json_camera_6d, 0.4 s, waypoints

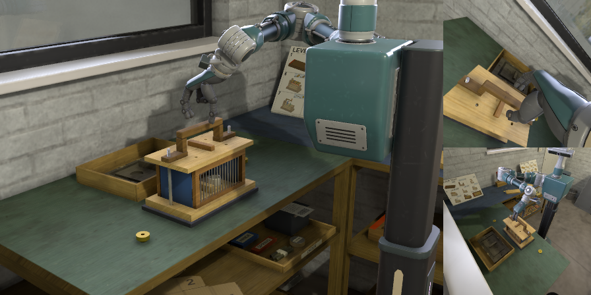R -56 -82 1431, 0 93 36, -80 -22 56, 58, tips 15 10 124, 24 83 125, 6 83 125, -10 40 66, -21 40 59. Base. Camera 1486, -1 -94 -33
{"arm": {"position": [-0.056, -0.082, 1.431], "rotation": [-0.604, 0.283, -0.745, -0.797, -0.218, 0.564], "gripper": 0.058, "thumb": [0.015, 0.010, 0.124], "index": [0.024, 0.083, 0.125], "middle": [0.006, 0.083, 0.125], "ring": [-0.010, 0.040, 0.066], "little": [-0.021, 0.040, 0.059]}, "base": [0.000, 0.000, 0.000]}

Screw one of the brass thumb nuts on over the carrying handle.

{"arm": {"position": [0.005, -0.136, 1.567], "rotation": [-0.269, 0.334, -0.903, -0.963, -0.094, 0.252], "gripper": 0.058, "thumb": [0.015, 0.010, 0.124], "index": [0.024, 0.083, 0.125], "middle": [0.006, 0.084, 0.125], "ring": [-0.010, 0.040, 0.066], "little": [-0.021, 0.040, 0.059]}, "base": [0.000, 0.000, 0.000]}
